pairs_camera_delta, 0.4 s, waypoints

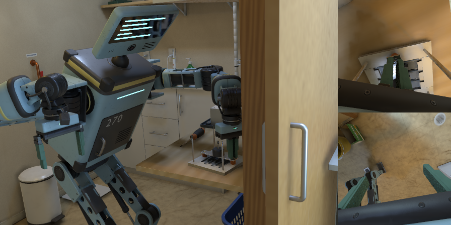R -306 130 1041, 8 96 26, -70 23 -68, 110. L 229 151 1294, 7 96 26, -94 16 -32, 7. Base. Camera 542, -7 -96 -26

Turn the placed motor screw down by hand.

R: position x=+0 y=+0 z=+0 | L: position x=+0 y=+0 z=-1 rotation rx=+0.2 ry=+2.9 rz=+0.8 grip=-7 | base forward=+0 left=+0 turn_left=+0.0
